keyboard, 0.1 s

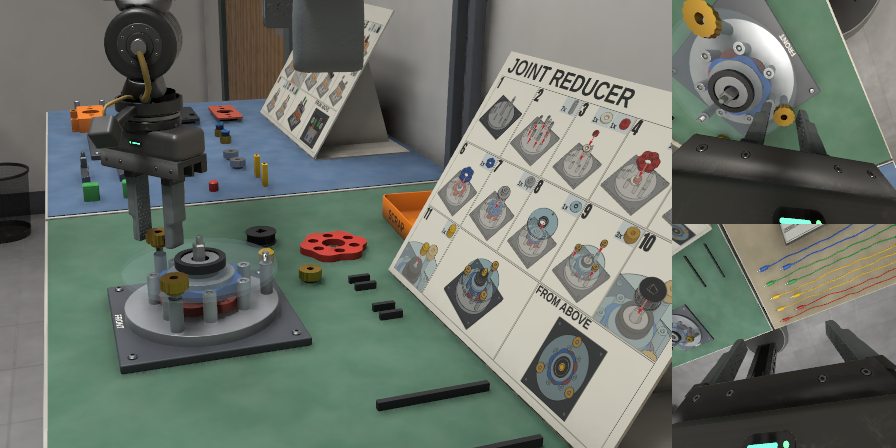R -12 28 307, 0 100 0, 16 0 -99, 110. L -195 315 841, 0 100 0, -85 0 52, 36. Base. Camera 398, 0 34 94, 100 -1 0

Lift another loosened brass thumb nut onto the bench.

L> e12
